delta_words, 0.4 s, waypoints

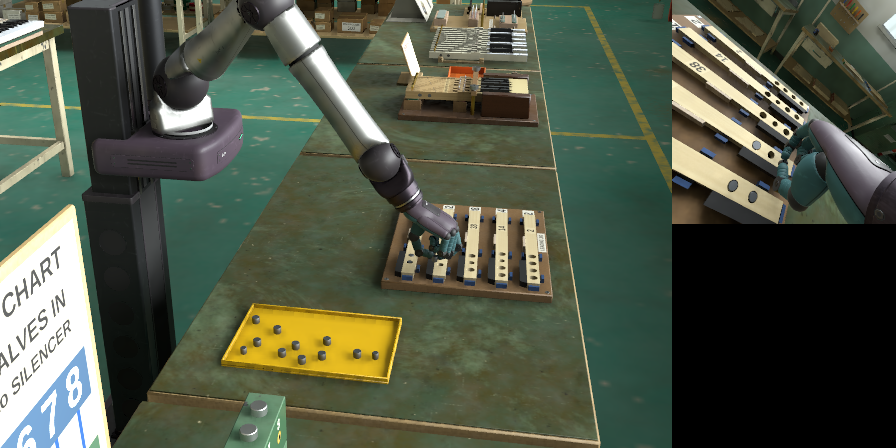R 192 755 1443, 0 100 0, 98 0 -17, 1, tips 18 34 106, 19 55 109, 6 44 66, -10 41 59, -22 41 54. Base. Camera 1621, 0 42 91, 100 0 0

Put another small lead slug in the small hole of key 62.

R right 7 down 9 away 4 tipaway 0 open 1t500503499i501496498m500500500r500500500l500500500
